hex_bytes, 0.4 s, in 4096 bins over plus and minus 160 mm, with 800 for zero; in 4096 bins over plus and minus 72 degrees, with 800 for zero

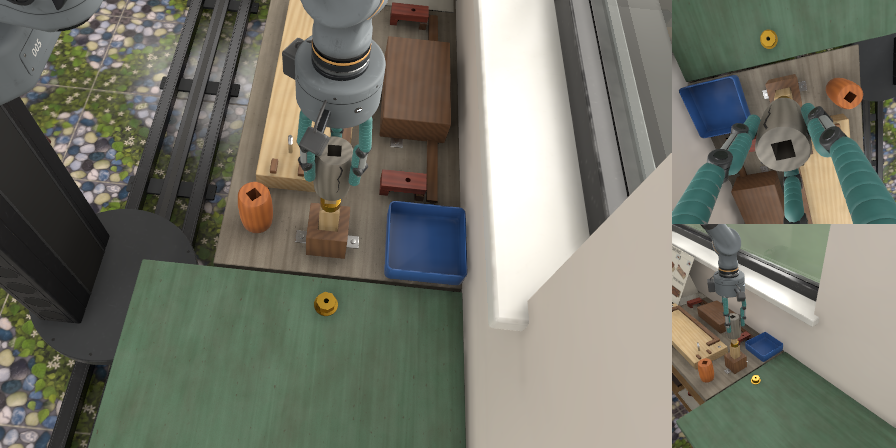R 30 641 453, 1 100 0, -91 1 -42, 56. Base. Camera 872, 5 87 49, 100 -5 0

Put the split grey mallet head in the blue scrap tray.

8037F7522800800800A1F800800800
